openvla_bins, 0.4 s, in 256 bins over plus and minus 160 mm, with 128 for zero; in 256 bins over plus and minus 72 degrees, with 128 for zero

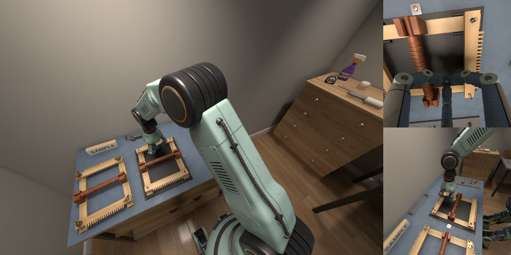R -191 109 737, 1 67 74, 19 -73 65, 16, tips 0 -17 132, 13 7 132, -13 7 132. Base. Camera 710, 0 -67 -74

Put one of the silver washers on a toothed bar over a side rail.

61 123 135 128 128 128 1 128 128 128 128 128 128 128 128 128 128 128 128
